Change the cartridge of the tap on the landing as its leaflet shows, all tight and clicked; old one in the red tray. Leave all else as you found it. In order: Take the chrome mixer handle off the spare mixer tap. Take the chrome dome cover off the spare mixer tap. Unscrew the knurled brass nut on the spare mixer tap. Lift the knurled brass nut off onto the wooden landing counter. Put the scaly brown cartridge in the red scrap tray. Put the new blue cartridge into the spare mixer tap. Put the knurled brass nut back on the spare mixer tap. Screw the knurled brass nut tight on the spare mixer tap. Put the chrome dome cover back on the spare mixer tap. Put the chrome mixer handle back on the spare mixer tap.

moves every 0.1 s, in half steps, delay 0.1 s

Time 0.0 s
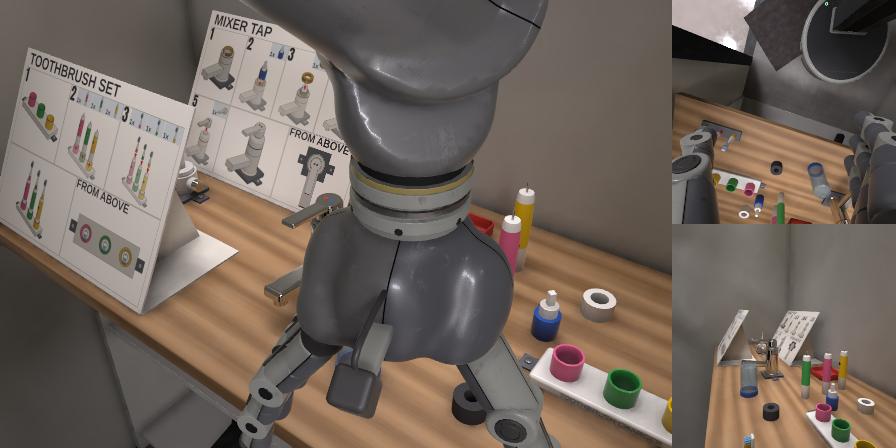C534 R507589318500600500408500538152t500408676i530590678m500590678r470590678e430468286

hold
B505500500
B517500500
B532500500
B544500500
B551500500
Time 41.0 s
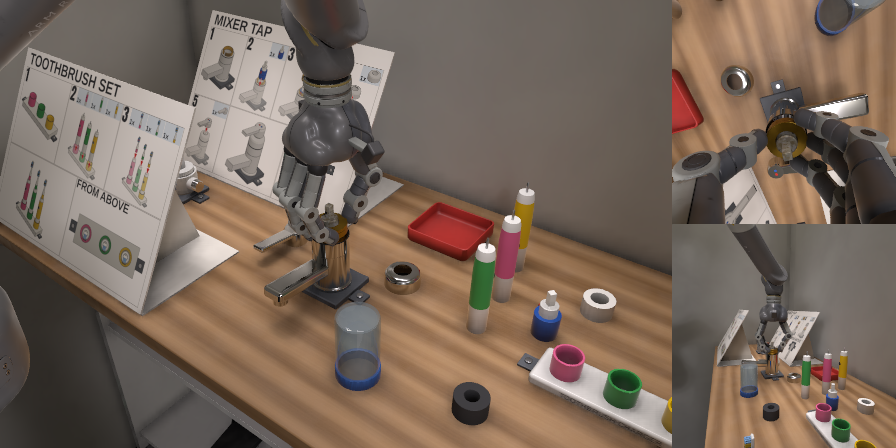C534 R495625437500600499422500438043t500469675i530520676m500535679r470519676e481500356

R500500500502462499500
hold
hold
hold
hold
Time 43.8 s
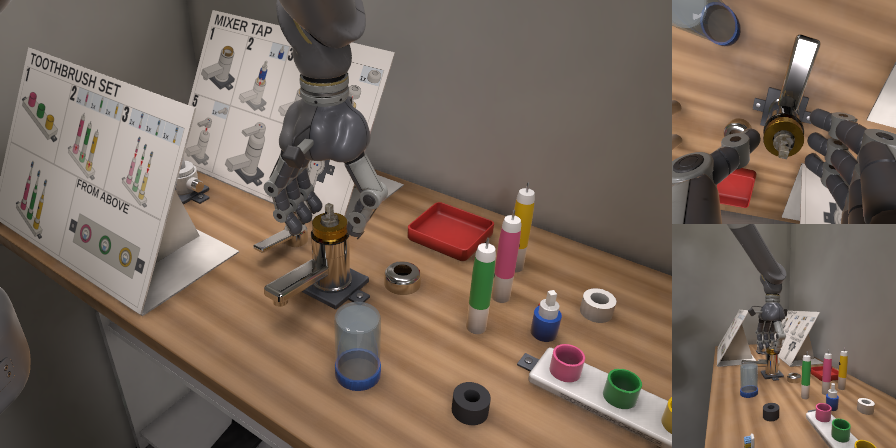C534 R494624436500600500416500554056t500460676i530538678m500539678r470538678e470491364

R500500500500606500500
R500500500500606500500
R500500500500606500500
R500498500500606500500
R500500500500604500500
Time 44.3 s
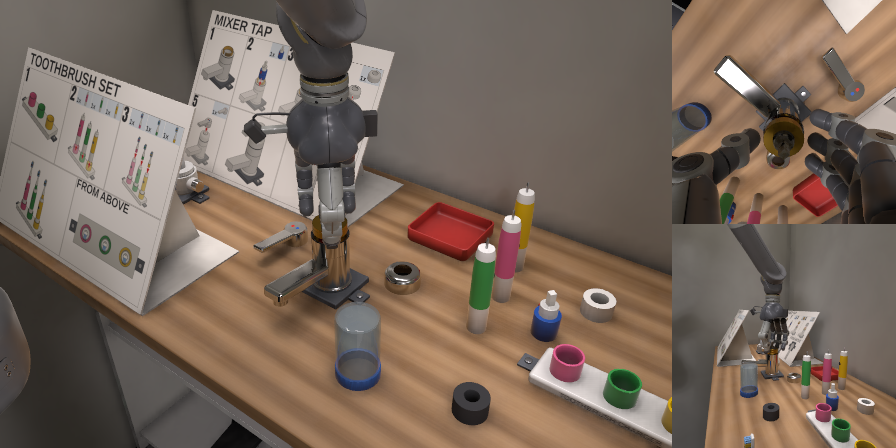C534 R494624436500600500503500600056t500460676i530538678m500539678r470538678e463488371

R502500499500604500500e480492517
R502500499500606500500
R502500499500606500500
R498500501500604500500
R498498501500604500500
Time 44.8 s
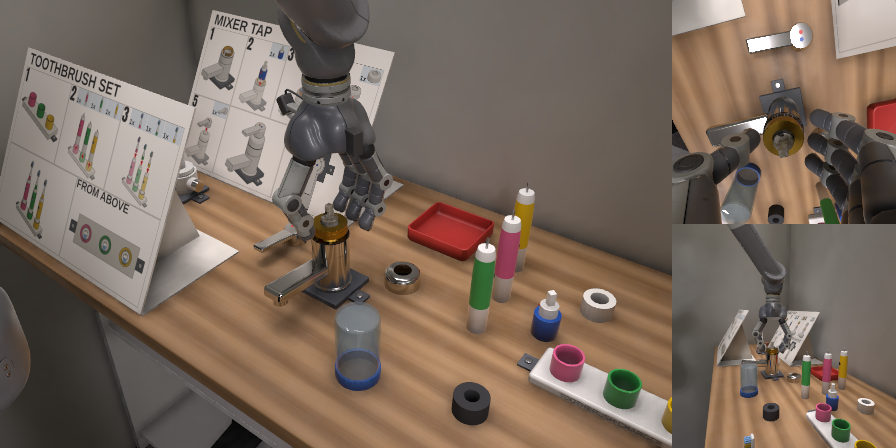C534 R495624436500600500587500550056t500460676i530538678m500539678r470538678e456486377

R500498500500606500500
R500500497500606500500
R499500498500606500500e474498522
R500500500499604498500
R500500500499604498500
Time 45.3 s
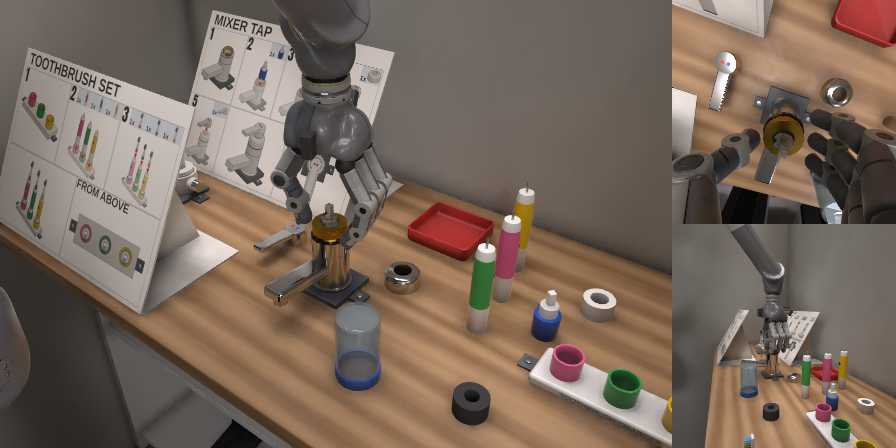C534 R494624436499600500587501452056t500460676i530538678m500539678r470538678e449485384

R498500501500606500500
R500500500500606500500e474502522
R500500500499604498500
R499500498499604498500
R497500500500606500500
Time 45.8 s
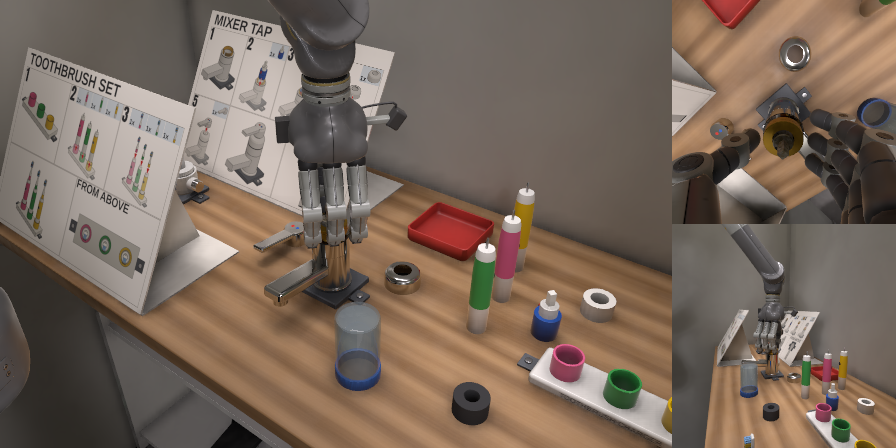C534 R494624436500600500505500400056t500460676i530538678m500539678r470538678e441485391

R500500500500606500500
R502500499499592498500t500506500i500494500m500494500r500494500e476508524
R500500500499550498500t500512500i500488500m500488500r500488500
R500500500500514500500t500512500i500488500m500488500r500488500
Rt500501500i500501500m500500499r500501500
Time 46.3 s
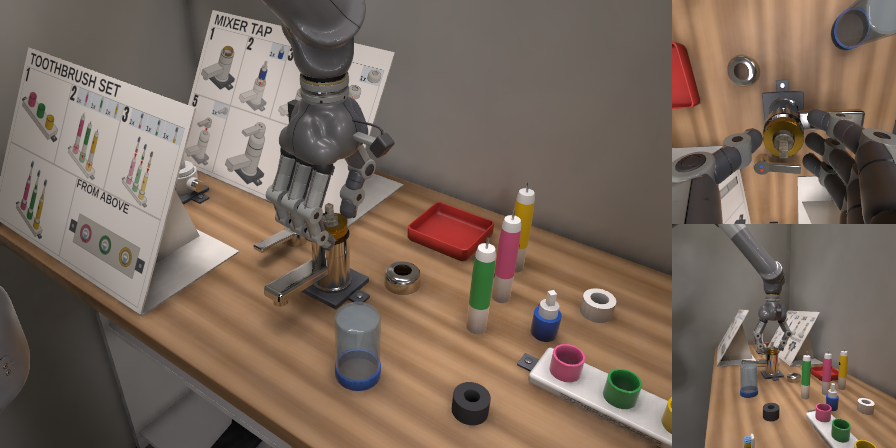C534 R494624436500600500429500430047t500464676i530533678m500534678r470533678e434487397

Rt500505498i500503499m500497498r500503499
Rt500510497i500500499m500494498r500500499
Rt500513496i500496499m500492498r500496499
R501500502t500515496i500494499m500490498r500494499
R503500503i500495499m500489498r500495499
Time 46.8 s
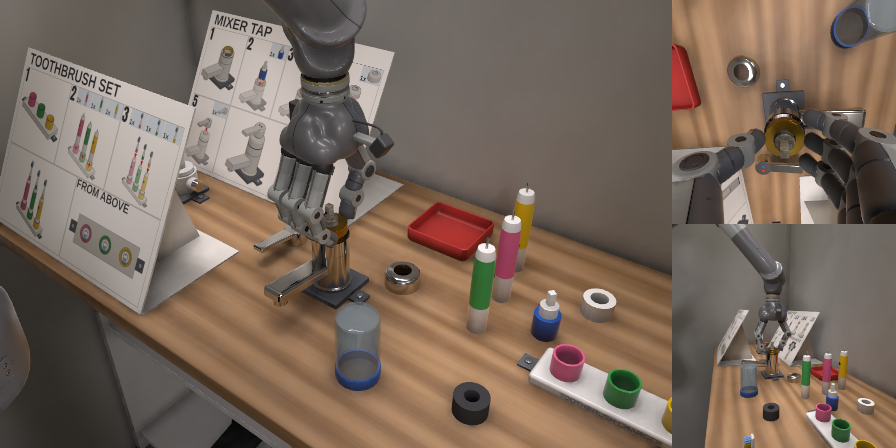C534 R494624436500600500428500430044t500466676i530529677m500534678r470529677e434487397

Ri500496499m500487497r500496499
Ri500497500m500485497r500497500
Rt500512497m500484497
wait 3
R500502500t500513497i500499500m500483497r500499500
hold
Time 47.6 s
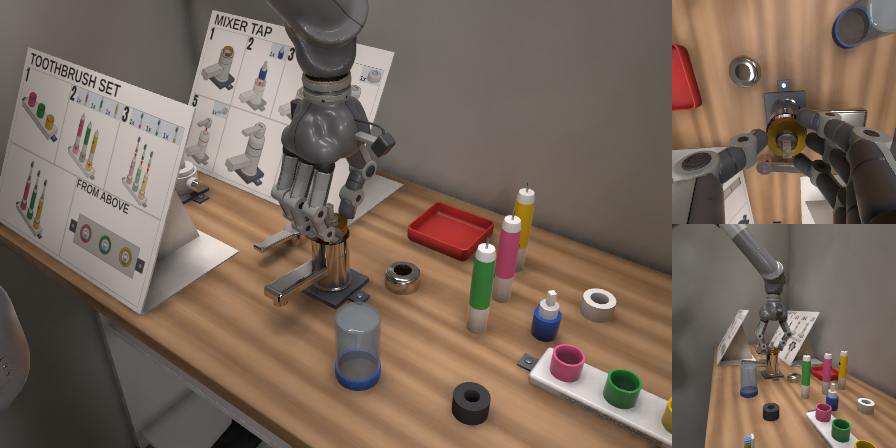C534 R495624437500600500428500430043t500469675i530523677m500536679r470523676e434488398

hold
R499502498
hold
R499502498500498500500
R497502500500468500500
R497502500500424500500
R497502500500398500500
R496502501500392500500
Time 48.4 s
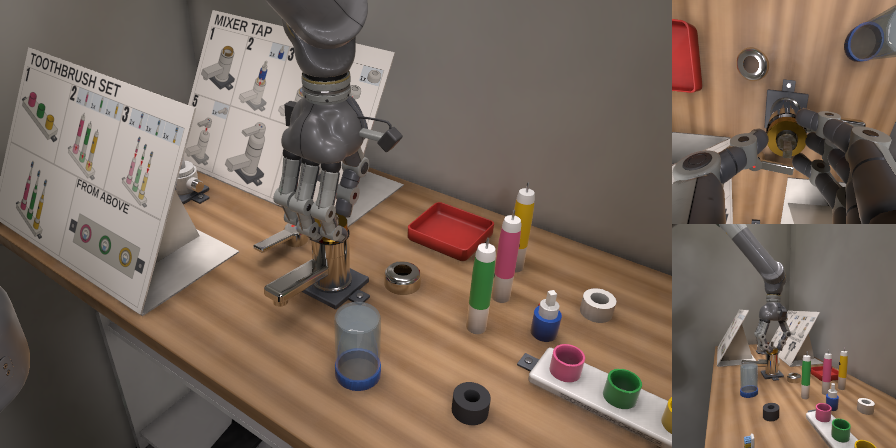C534 R495624437500600500450500413043t500469676i530522676m500536679r470522676e436487396

R494502500500392500500
R496502498501392502500
R497502497501392502500e535494467
R497502497500392500500
R497502497500392500500
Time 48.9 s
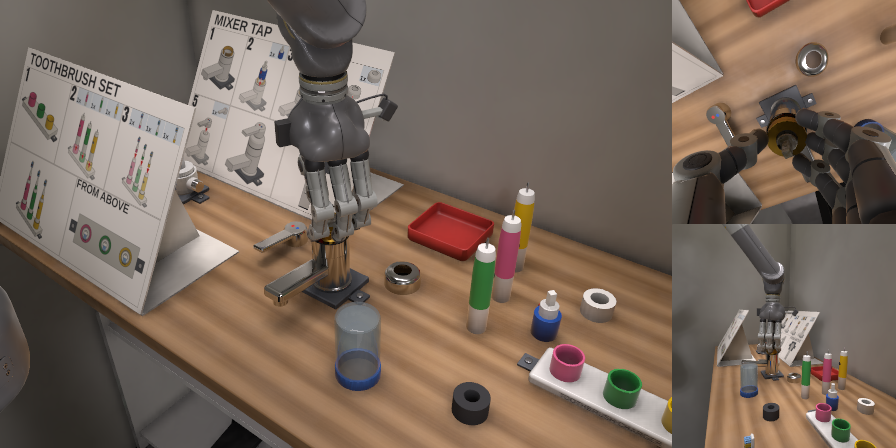C534 R494624437500600500548500412043t500469676i530522676m500536679r470522676e444485388

R497502497501392502500
R499502496501394502500e535500467
R499502496500394500500
R500502497500392500500
R502502496498392501500
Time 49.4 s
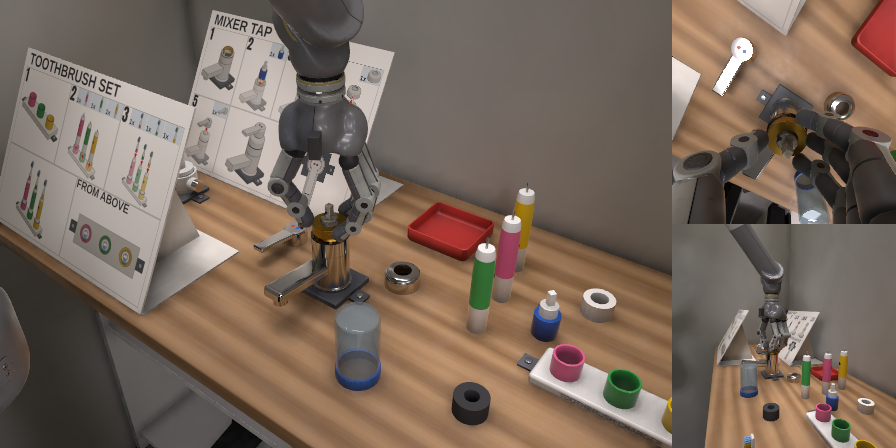C534 R493624436501600500600499495043t500470676i530522676m500536679r470522676e451484381

R502502496498392501500
R503502497501392502500
R503502497501392502500e535510467
R503502497500394500500
R504502499498394501500
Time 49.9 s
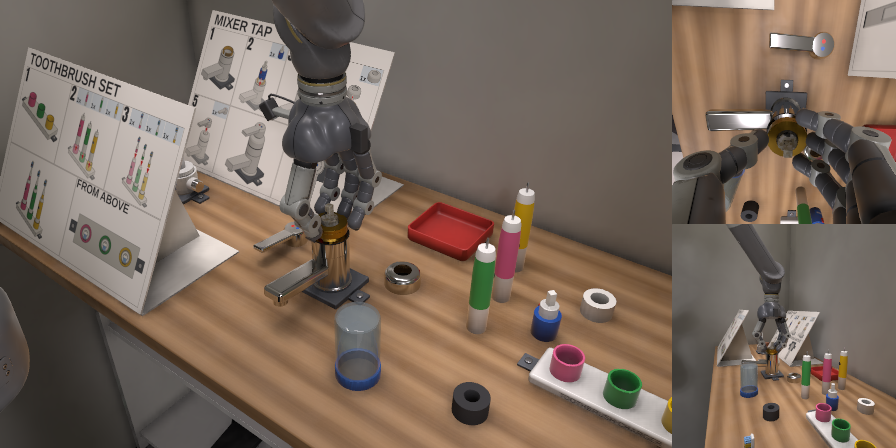C534 R494624435500600500556499583043t500470676i530522676m500536679r470522676e459486373

R503502500498392501500m500482496
R503502500500392500500
R503502500500392500500
R503502503500392500500e532518475
R503502503500392500500
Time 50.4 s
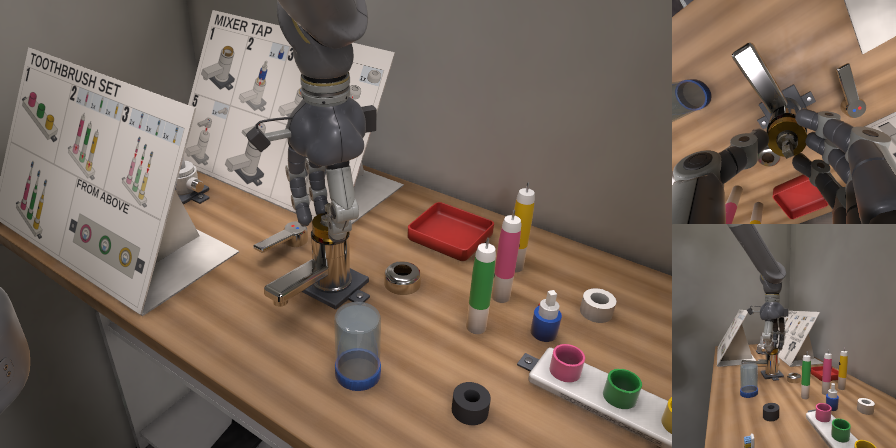C534 R495624435500600500458500591043t500470676i530522676m500536679r470522676e466489367

R503502503500394500500
R500502503500396500500
R500502503500398500500
R500502503500398500500
R498502504499398498500e523520483
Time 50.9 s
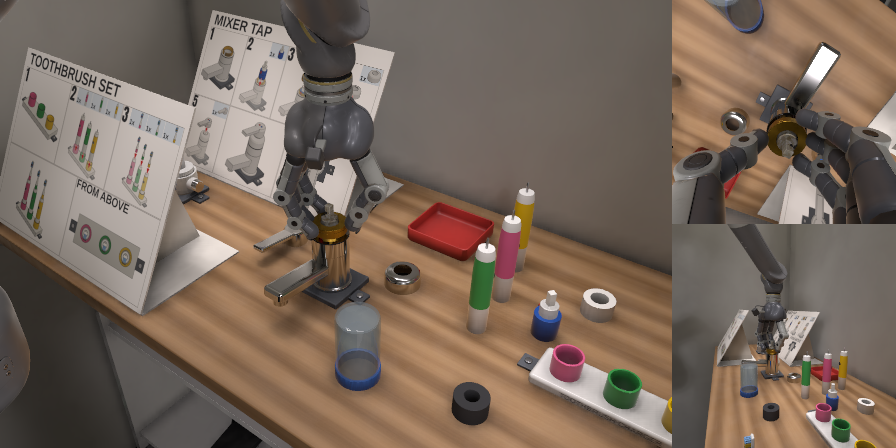C534 R495624436500600500401500514043t500470676i530522676m500536679r470522676e473493362

R497502503499398498500
R497502503500396500500e530528477
R497502503500394500500e549550458
R497500500500414500500e549556455
R500496500500456500500
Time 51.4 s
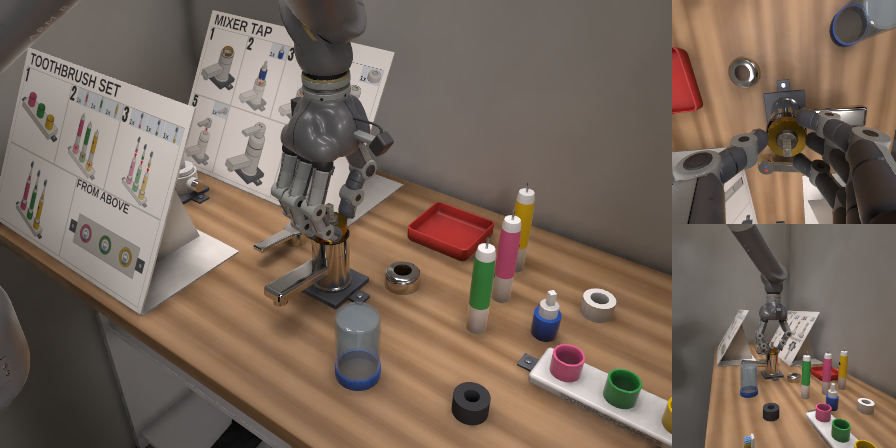C534 R495624437500600500434500425043t500470676i530522676m500536679r470522676e482501355

R498494501500488500500
Ri500498499m500481495r500498499
hold
Rt500511497i500498500m500485497r500498500
hold
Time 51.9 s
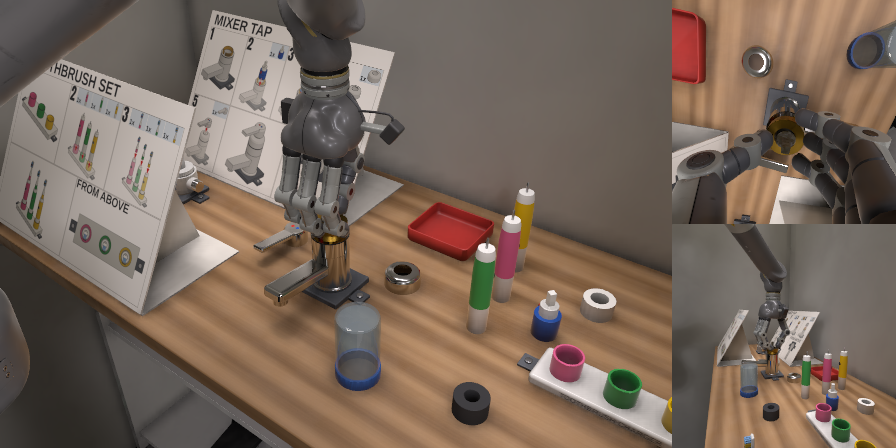C534 R495622437500600500450500414033t500476674i530521676m500533679r470521676e484504352

Rt500506498m500487497
Rt500496500i500507501m500493498r500507501
Rt500485502i500515502m500502499r500515502
Rt500481503i500518502m500505499r500517502
Rt500480503m500506499r500512501
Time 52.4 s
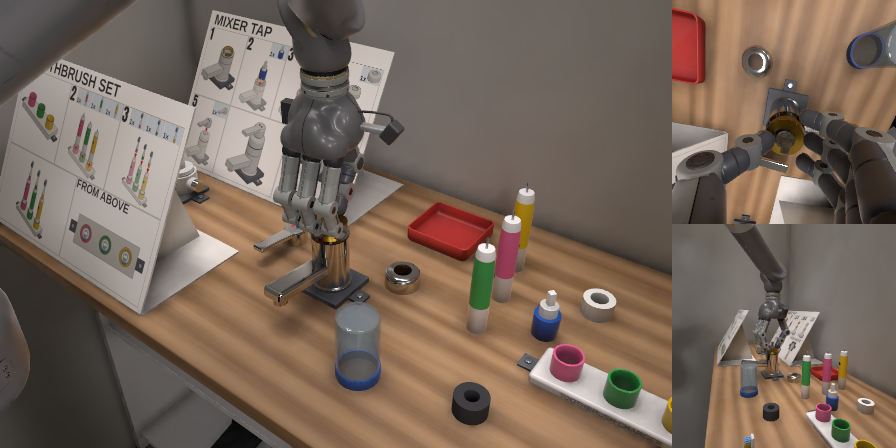C534 R494622437500600500449500414037t500474673i530529678m500535678r470530678e484504352

Rt500485502i500506500
Rt500495500m500501500
hold
R499504498t500502500
R498510494
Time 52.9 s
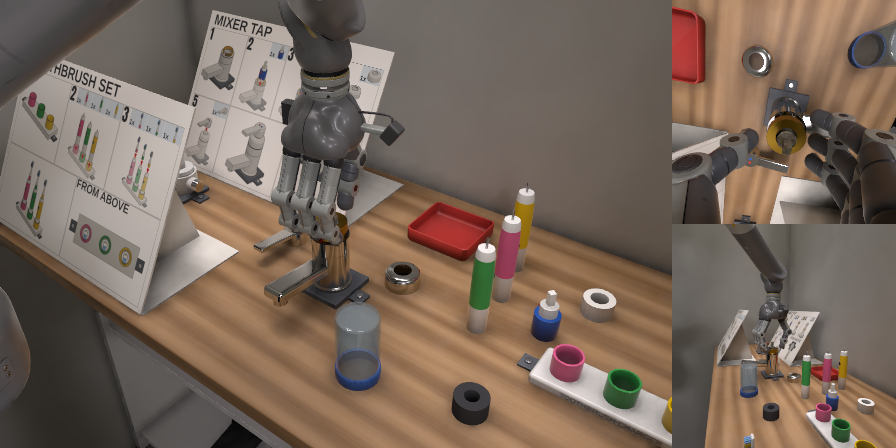C534 R494623437500600500449500414057t500458676i530538678m500539678r470538678e485504352

R496512493500518500500
R497506497500556500500e489484512
R498502501500586500500e468462530
R498500501500598500500e462458533
R500498500500600500500
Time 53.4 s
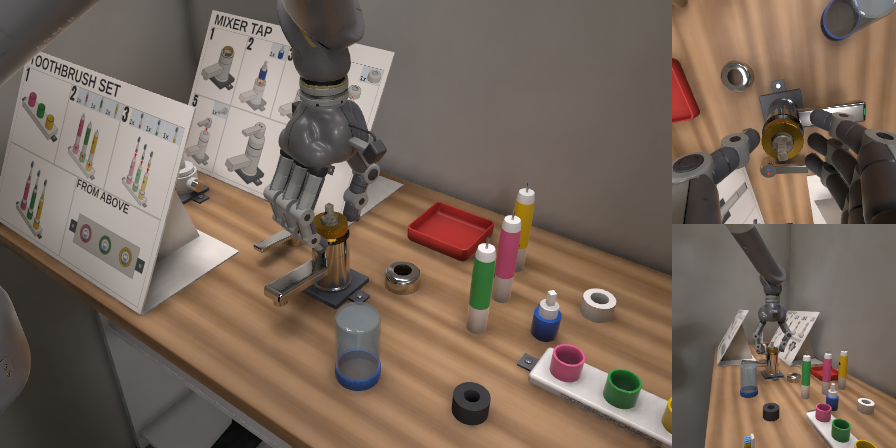C534 R494625436500600500416500446056t500459676i530538678m500539678r470538678e482501355

R502498499500600500500
R503498500500600500500
R501498502500600500500
R498500501500600500500e485488513
R500500500500600500500
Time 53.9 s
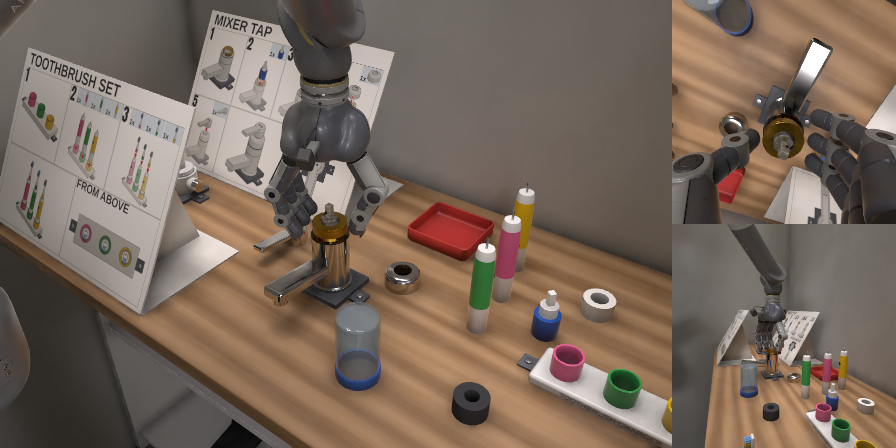C534 R494625436500600500408500540056t500459676i530538678m500539678r470538678e475495361

R500500500500602500500
R500500500500604500500
R500500500500600500500t500504500i500497500m500497500r500496500
R500498500500564500500t500512500i500488500m500489500r500488500
R500498500500522500500t500512500i500488500m500488500r500488500
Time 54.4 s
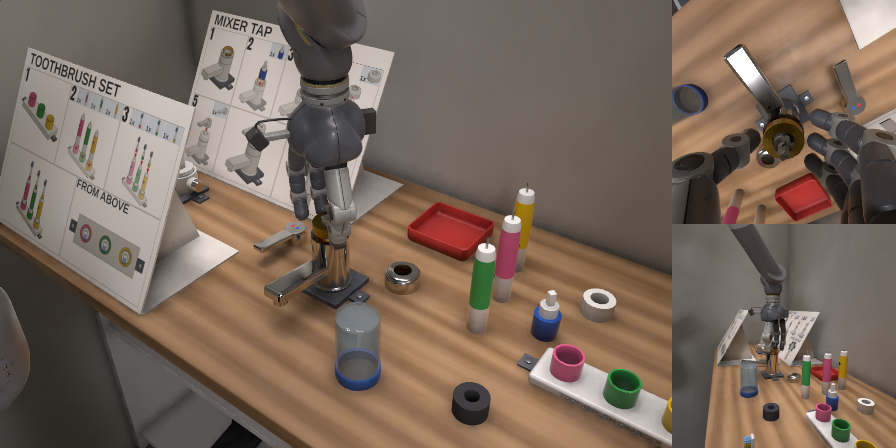C534 R494625436500600500478500598053t500461676i530537678m500537678r470536678e469491366

R500500500t500511500i500490500m500489500r500494500
Rt500504498i500502499m500499499r500501499
Rt500509497i500501499m500496498r500500499
Rt500514495i500499498m500493497r500497498
R500500497t500513496
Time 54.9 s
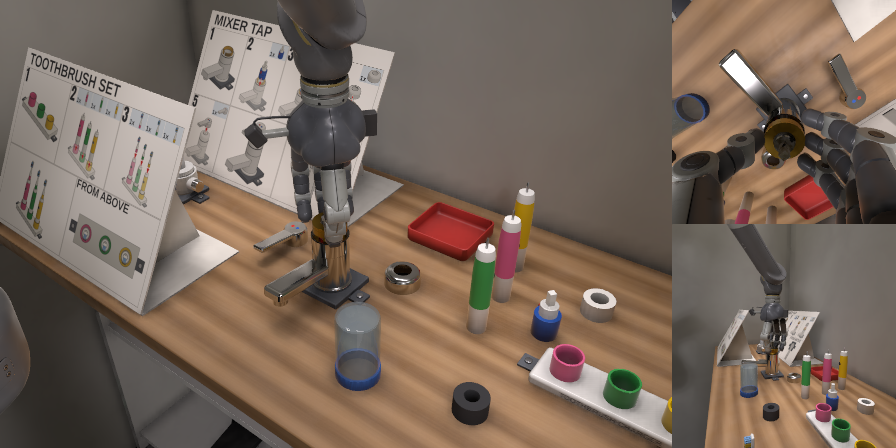C534 R494625436500600500482500598044t500466676i530528677m500534678r470528677e468490367

R500500494t500515496i500495499m500489498r500495499
Rt500513497m500487498
Rm500485497
R500500500i500498500m500484497r500498500
Rm500483496r500498500
R500500500500496500500e506504495
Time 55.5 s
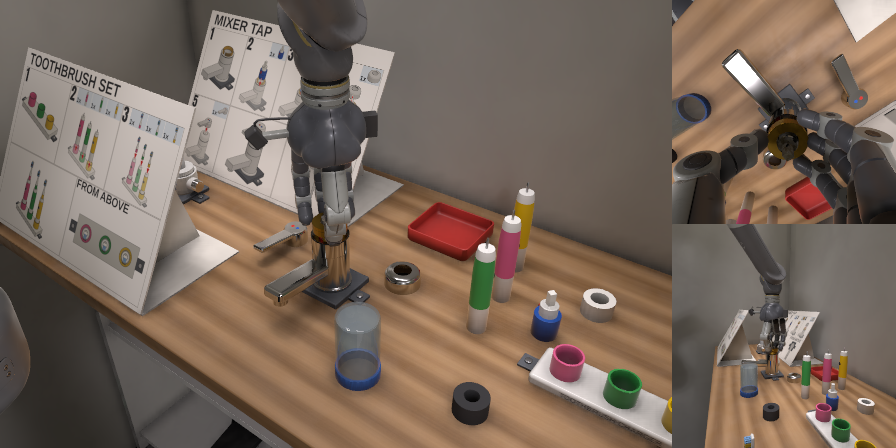C534 R494625435500600500482500598043t500470675i530523676m500537679r470523676e468490366

R501500502500462500500e514508488
R501500502500420500500
R501500502500402500500
R503500503500400500500
R503500503500398500500
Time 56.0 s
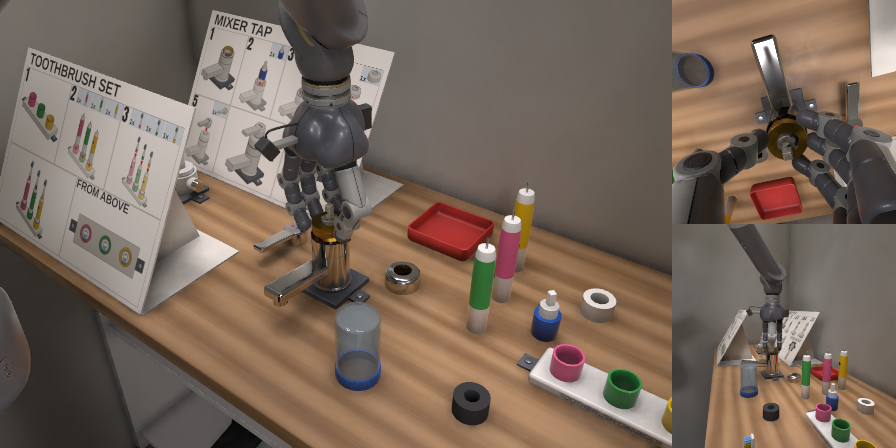C534 R495625435500600500437500577043t500470675i530522676m500536678r470522676e472492363

R500500503500398500500e524520482
R500500503500398500500
R500500503500398500500
R498500504500400500500
R498500504500400500500
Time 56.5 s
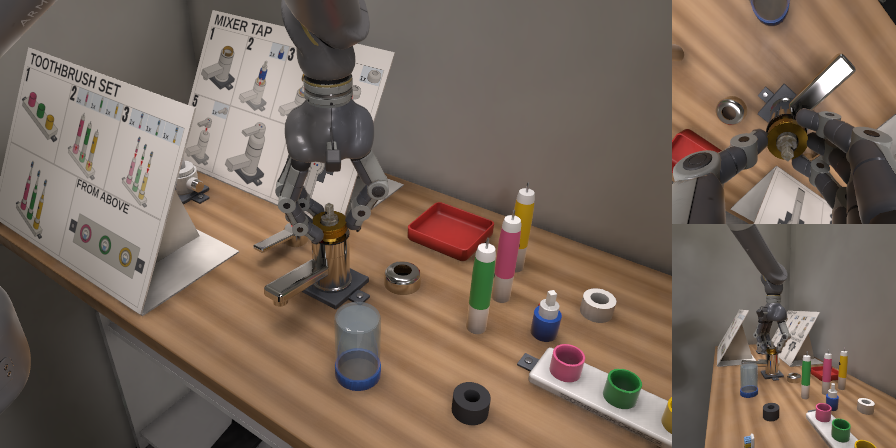C534 R495625436500600500400500490043t500470675i530522676m500536678r470522676e478497358

R497500503500400500500e517516486
R497498503500406500500
R497496500500438500500
R497492500500476500500
hold
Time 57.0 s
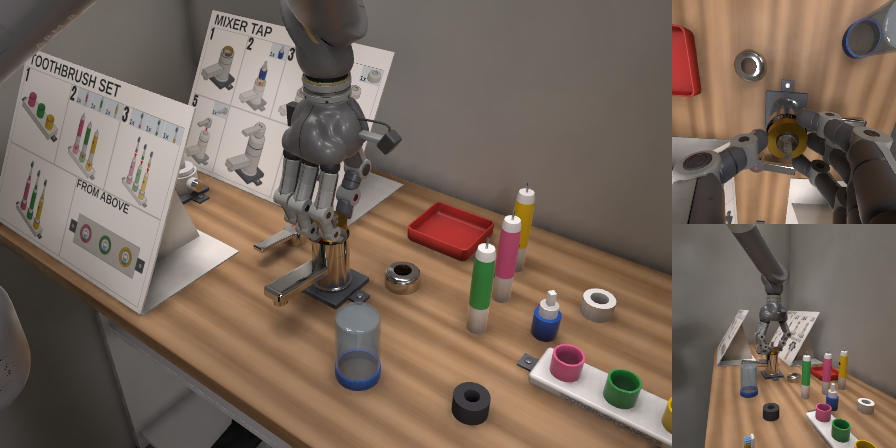C534 R495624437500600500441500419043t500470675i530522676m500536678r470521676e481501356

Rt500513497i500499500m500482496r500499500
hold
hold
R500480500500512500500
R502460499500524500500
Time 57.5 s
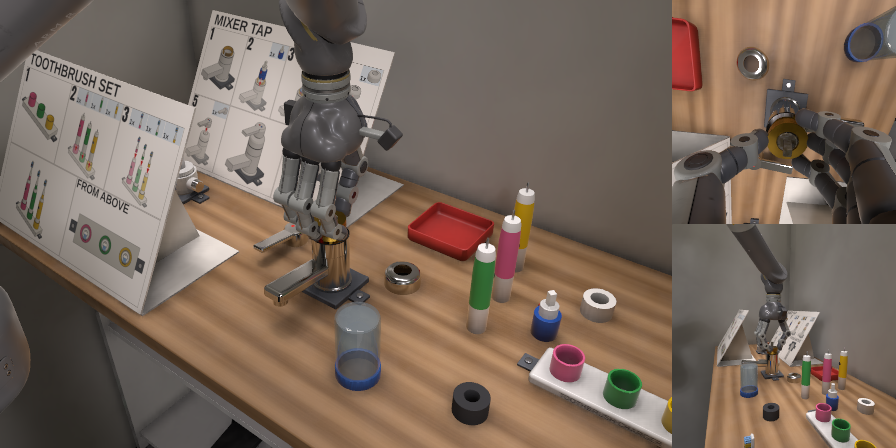C534 R495624437500600500443500418043t500470676i530521676m500536679r470521676e481500356

R502444499500530500500
R502442499500534500500
R500462500500522500500e487482490
Re499498496
hold
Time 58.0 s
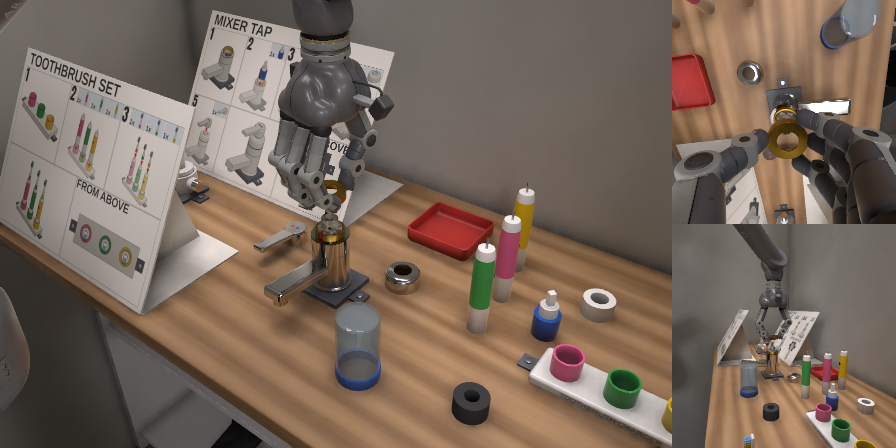C534 R495611437500600500424500434043t500470676i530521676m500536679r470521676e476493353

R502500499500500500500
R496498498t500511497m500485497
R474488491t500509497i500501501m500486497
R446480483500498500500r500501500
R421484476500496500500t500508497i500502500m500486497
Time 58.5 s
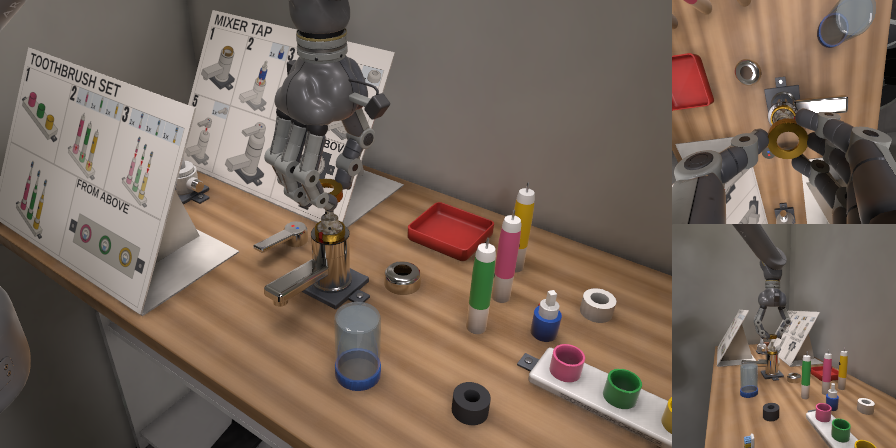C534 R492611436500600500424500435043t500470676i530521676m500537679r470521676e475492352

R406496470t500507498i500501500m500487497
R409516470500496500500i500501500
R416536472t500506498m500486497r500501500e489490502
R438564480498496501500t500506499m500485497
R464588489498496501500
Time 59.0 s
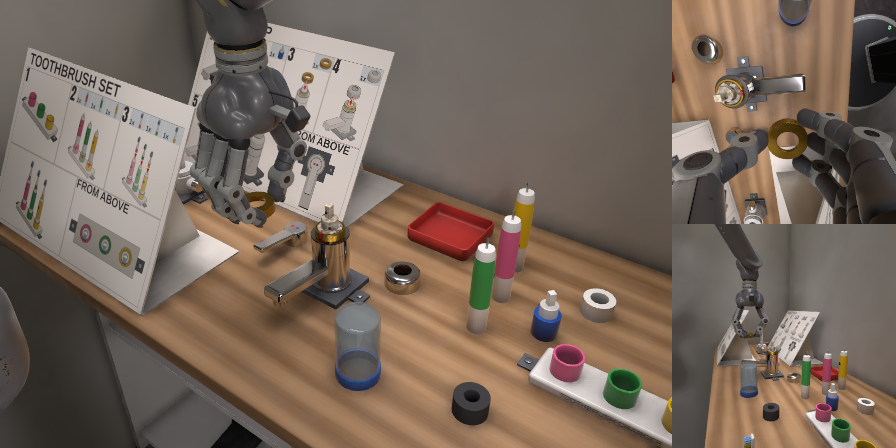C534 R469613428501600500426501432043t500470676i530523677m500537679r470522676e467483350

R483600496500496503500
R494600500501496502500i500501500
R499588498t500508498m500487497r500501501e531552542
R500574500500498500500e524546534
R502556499e518536527
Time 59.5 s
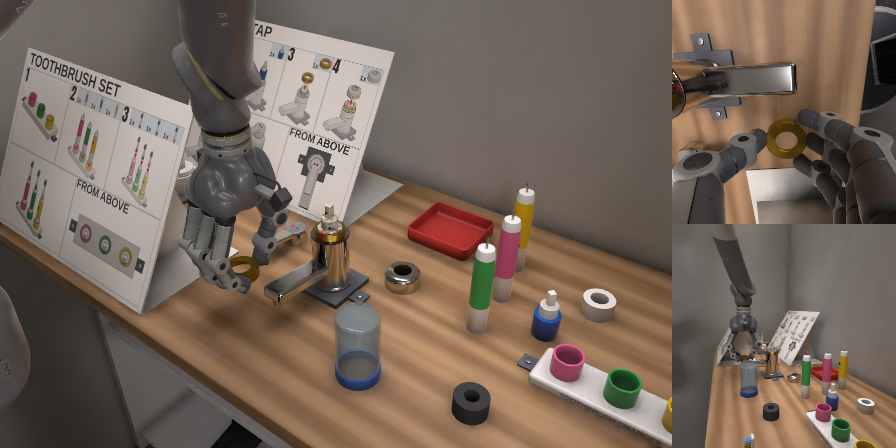C534 R464638427500600500429500430043t500468676i530524677m500535679r470523677e476496362

R502538499e510522518
R500524500e506514513
R500516500e502510509
R501508502e501504504
hold
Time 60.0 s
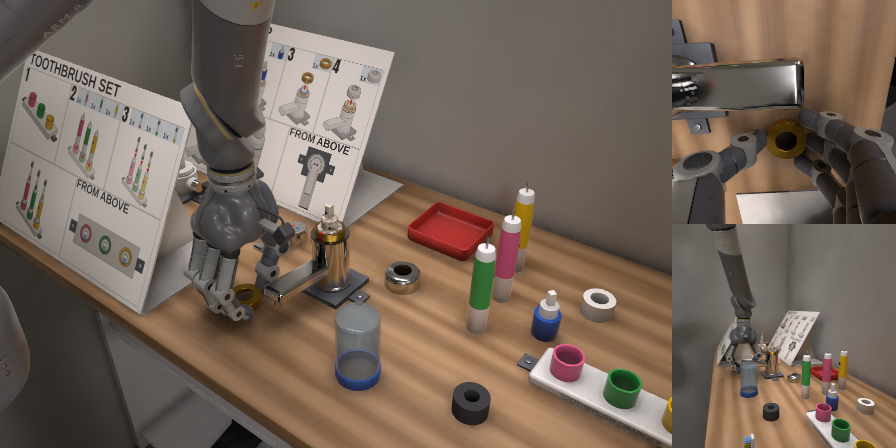C534 R464649427500600500429499430043t500468676i530524677m500535679r470524677e479503367

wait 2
Rt500504499m500493499
Rt500499500m500499500
Rt500498500i500502500m500501500r500502500
Rt500497500i500503500m500503500r500503500
Rt500497500i500505500m500504500r500505500
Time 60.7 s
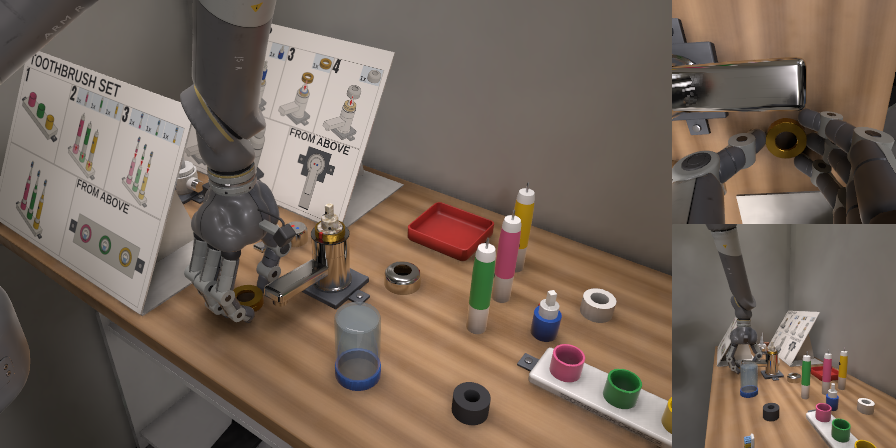C534 R464649427500600500429500429047t500466676i530525677m500537679r470525677e479503367

Rt500492499i500510500m500508499r500511500
Rt500489499i500514501m500509499r500515500
Rt500492499i500512501m500504499
Rt500495500i500508501m500499500r500507501
hold
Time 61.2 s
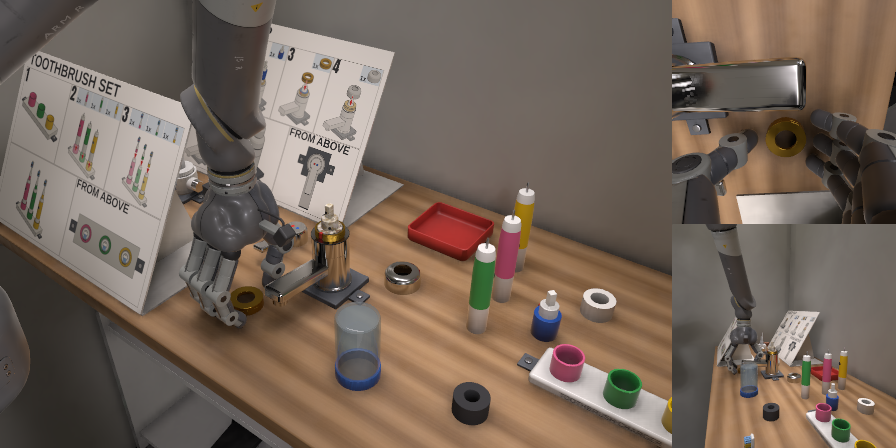C534 R464649427500600500429500429065t500456676i530540678m500545678r470540677e479503367

hold
hold
R500466500502502499500t500508500i500492500m500492500r500491500
R500430500502504499500t500512500i500488500m500488500r500488500
R500408497500510500500t500512500i500489500m500488500r500489500
R502400499498516501500t500503499i500499500m500498499r500498499e470446450
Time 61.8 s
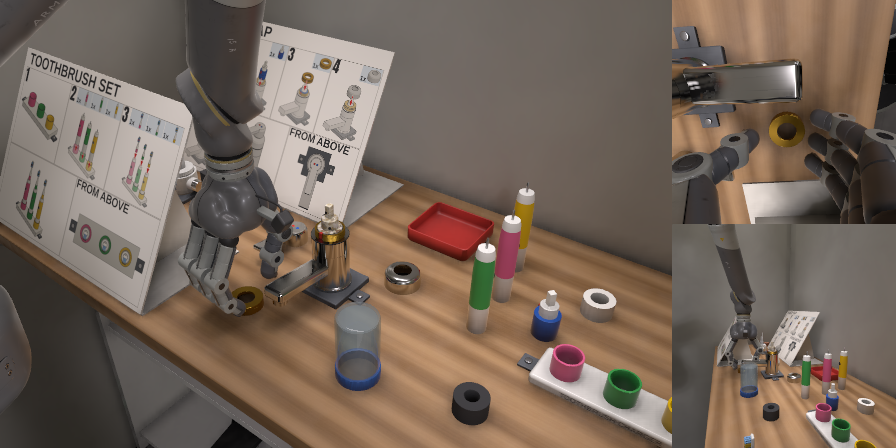C534 R464642427500600501428501431053t500461676i530536678m500537678r470536679e476497363

R514396504498518501500t500503500i500498500m500497500r500497500e470450450
R528400508498518501500t500502500i500499500r500498500e471458454
R551416517498516501500t500505499i500497499m500496499r500496499e484478466
R573436524498516501500t500501500i500499500m500499500r500499500
R593458528498518501500t500503500i500498500m500498500r500498500
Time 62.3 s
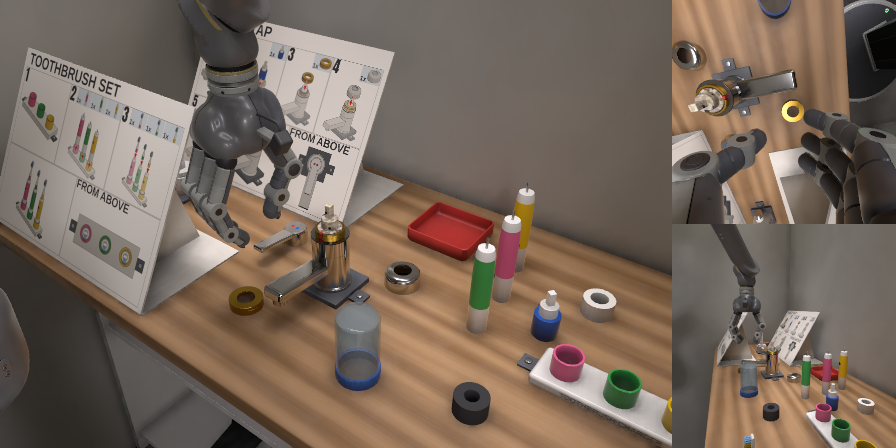C534 R470615428501600500418501442039t500468676i530530678m500530678r470529678e468485351

R598480531500518500500t500500501i500501500m500500501r500500501
R584512528500516500500t500504500i500499500m500498500r500498500
R564538519500512500500t500499500m500501500r500501500
R535550510t500499500m500500499
R511550504500502497500m500501500r500501500
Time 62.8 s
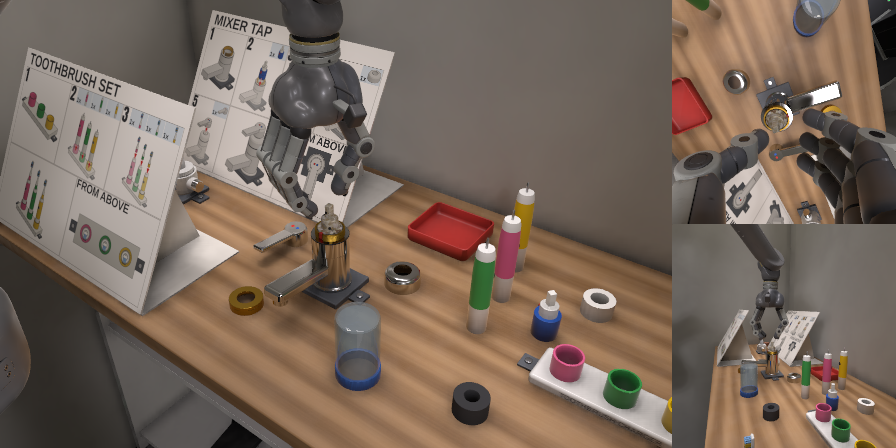C534 R493613436499600500411499455035t500470676i530529678m500529678r470528678e475492354

R500538500
R497526500
R502514499
R502504499
hold
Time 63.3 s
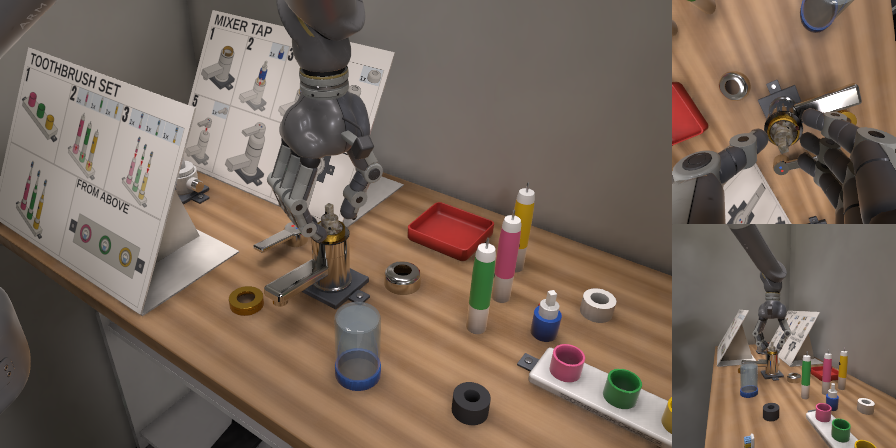C534 R494623436500600500410500456037t500469676i530529678m500529678r470529678e478497357

Rt500504500i500497500m500496500r500496500
R500500500t500505500i500496500m500495500r500495500
Rt500505500m500495500r500495500
Rt500505500i500496500m500495500r500495500
Rt500505500i500496500m500495500r500495500
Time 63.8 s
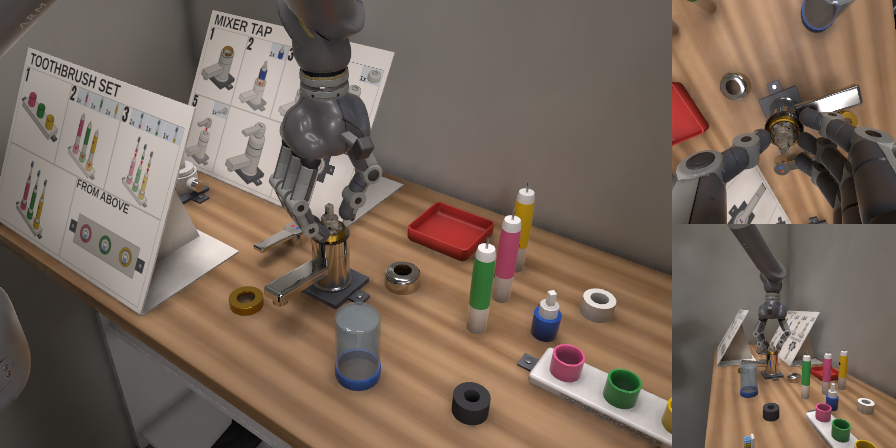C534 R494623436500600500410500456029t500473676i530526678m500525678r470525678e478497357

Rt500505500i500496500m500495500r500495500
Rt500505500i500496500m500495500r500495500
Rt500499500i500496501m500500499r500495500
Rt500499500i500496501r500495500
Ri500495500r500495500
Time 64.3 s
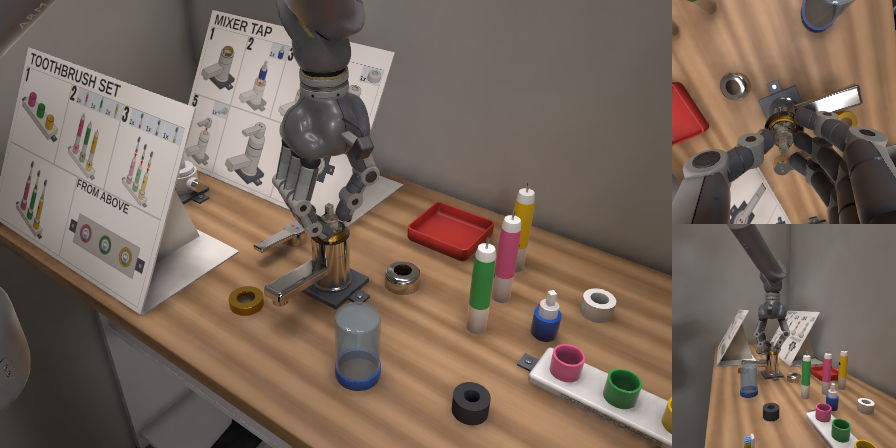C534 R494622436500600500410500456021t500477676i530520678m500521679r470517678e478497357

Ri500494500r500495500
Ri500494500m500501501r500494500
Ri500495500r500494500
Ri500494500
Rt500501500i500497500m500499500r500499500
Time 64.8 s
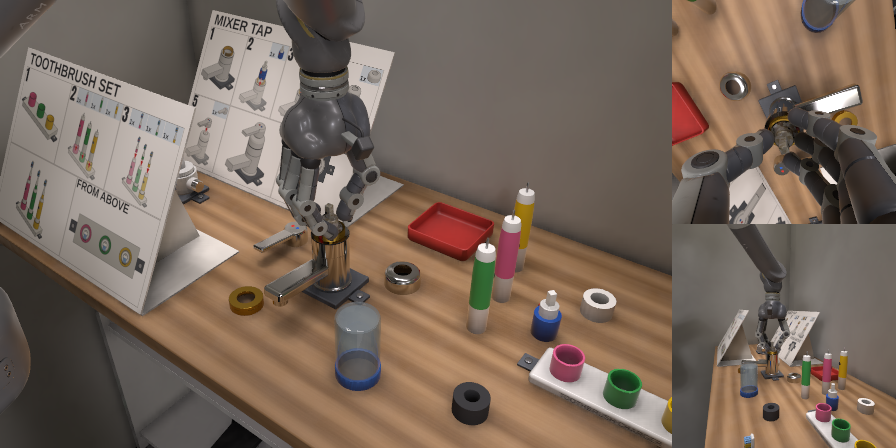C534 R494623436500600500410500456023t500476676i530512678m500523678r470509678e478497357

Rt500504499i500499499m500497499r500499499
Rt500508498i500498499m500495499r500497499
Rt500509497i500497498m500495498r500496498
hold
Rm500494498
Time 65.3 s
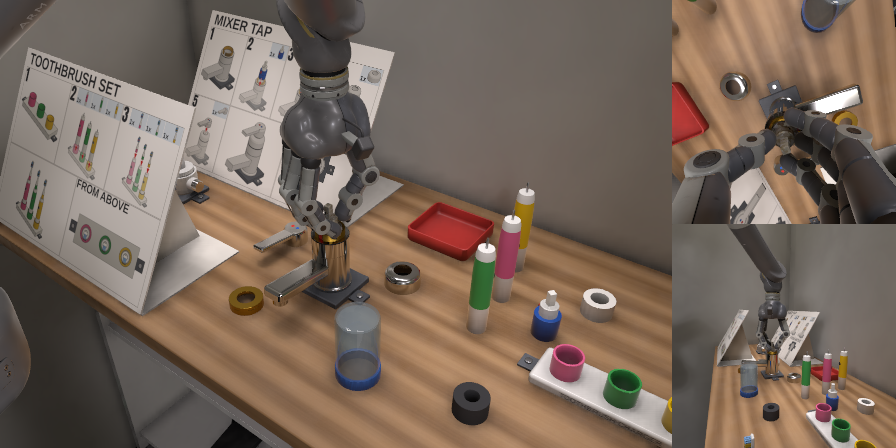C534 R494623436500600500410500456020t500479676i530508677m500522678r470505677e478497357

Rr500499500
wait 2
R499480498
R499460498e493484485
R499442498
R500440500m500493498
